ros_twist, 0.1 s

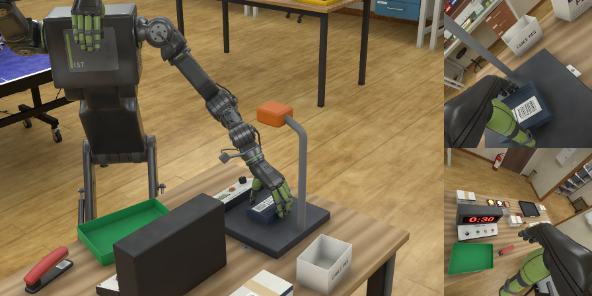R 419 85 1310, 0 0 -100, 100 0 0, 96, tips 15 -12 123, 21 106 124, 4 106 125, -13 107 122, -28 104 102. L 484 525 804, 2 0 -100, -70 -71 -1, 96, tips 16 9 124, 21 -102 125, 4 -102 125, -13 -103 121, -28 -102 104. Camera 1976 364 1748, -90 2 -45, 4 100 -4

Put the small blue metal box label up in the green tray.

right_twist: {linear: {x: 0.000, y: 0.000, z: 0.000}, angular: {x: 0.00, y: 0.00, z: 0.00}}
right_gripper: {position: 0.096}
right_thumb: {thumb_x: 0.000, thumb_y: 0.000, thumb_z: 0.000}
right_index: {index_x: 0.000, index_y: 0.000, index_z: 0.000}
right_middle: {middle_x: 0.000, middle_y: 0.000, middle_z: 0.000}
right_ring: {ring_x: 0.000, ring_y: 0.000, ring_z: 0.000}
right_little: {little_x: 0.000, little_y: 0.000, little_z: 0.000}
left_twist: {linear: {x: 0.000, y: 0.000, z: 0.000}, angular: {x: 0.00, y: 0.00, z: 0.00}}
left_gripper: {position: 0.082}
left_thumb: {thumb_x: -0.005, thumb_y: -0.065, thumb_z: 0.000}
left_index: {index_x: 0.000, index_y: 0.060, index_z: 0.000}
left_middle: {middle_x: 0.000, middle_y: 0.059, middle_z: 0.000}
left_ring: {ring_x: 0.000, ring_y: 0.060, ring_z: 0.000}
left_little: {little_x: -0.001, little_y: 0.037, little_z: 0.013}
